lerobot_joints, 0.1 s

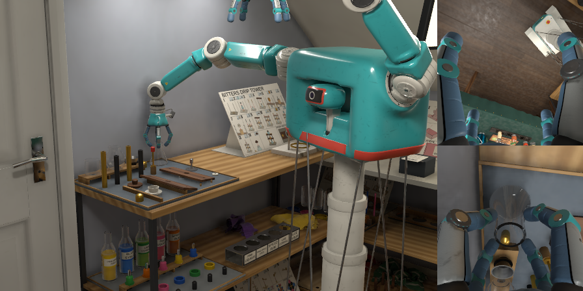R joints 70 86 -122 55 -42 54 74, 355 -725 952, 1 1 -100, 34 94 1, 45, tips 0 -29 123, 30 0 123, 0 30 123, -30 0 123. L joints 137 37 -127 30 -34 116 -75, 502 241 1466, 0 0 -100, 0 -100 0, 126, tips 0 73 123, 73 0 123, 0 -73 123, -73 0 123. Torso joints 561. Base. Camera 1214 1361 1493, -46 -85 -24, -88 48 0
{"right_j1.pos": 70.1, "right_j2.pos": 85.8, "right_j3.pos": -121.6, "right_j4.pos": 54.7, "right_j5.pos": -41.6, "right_j6.pos": 54.1, "right_j7.pos": 73.6, "right_grip.pos": 36, "right_thumb_x.pos": 0.0, "right_thumb_y.pos": -28.8, "right_thumb_z.pos": 123.2, "right_index_x.pos": 29.8, "right_index_y.pos": 0.0, "right_index_z.pos": 122.9, "right_middle_x.pos": 0.0, "right_middle_y.pos": 29.6, "right_middle_z.pos": 122.9, "right_ring_x.pos": -29.6, "right_ring_y.pos": 0.0, "right_ring_z.pos": 122.9, "left_j1.pos": 136.7, "left_j2.pos": 36.8, "left_j3.pos": -126.5, "left_j4.pos": 30.4, "left_j5.pos": -33.7, "left_j6.pos": 115.5, "left_j7.pos": -75.0, "left_grip.pos": 100, "left_thumb_x.pos": 0.0, "left_thumb_y.pos": 72.7, "left_thumb_z.pos": 123.1, "left_index_x.pos": 72.8, "left_index_y.pos": 0.0, "left_index_z.pos": 123.1, "left_middle_x.pos": 0.0, "left_middle_y.pos": -72.8, "left_middle_z.pos": 123.1, "left_ring_x.pos": -72.8, "left_ring_y.pos": 0.0, "left_ring_z.pos": 123.1, "t1.pos": 560.5, "forward.pos": 0.0, "left.pos": 0.0, "turn_left.pos": 0.0}

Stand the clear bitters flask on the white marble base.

{"right_j1.pos": 69.9, "right_j2.pos": 85.7, "right_j3.pos": -121.5, "right_j4.pos": 54.6, "right_j5.pos": -41.4, "right_j6.pos": 53.9, "right_j7.pos": 73.5, "right_grip.pos": 29, "right_thumb_x.pos": 0.0, "right_thumb_y.pos": -23.8, "right_thumb_z.pos": 123.2, "right_index_x.pos": 25.8, "right_index_y.pos": 0.0, "right_index_z.pos": 122.9, "right_middle_x.pos": 0.0, "right_middle_y.pos": 25.6, "right_middle_z.pos": 122.9, "right_ring_x.pos": -25.6, "right_ring_y.pos": 0.0, "right_ring_z.pos": 122.9, "left_j1.pos": 136.7, "left_j2.pos": 36.8, "left_j3.pos": -126.6, "left_j4.pos": 30.5, "left_j5.pos": -33.7, "left_j6.pos": 115.5, "left_j7.pos": -75.0, "left_grip.pos": 100, "left_thumb_x.pos": 0.0, "left_thumb_y.pos": 72.7, "left_thumb_z.pos": 123.1, "left_index_x.pos": 72.8, "left_index_y.pos": 0.0, "left_index_z.pos": 123.1, "left_middle_x.pos": 0.0, "left_middle_y.pos": -72.8, "left_middle_z.pos": 123.1, "left_ring_x.pos": -72.8, "left_ring_y.pos": 0.0, "left_ring_z.pos": 123.1, "t1.pos": 560.5, "forward.pos": 0.0, "left.pos": 0.0, "turn_left.pos": 0.0}
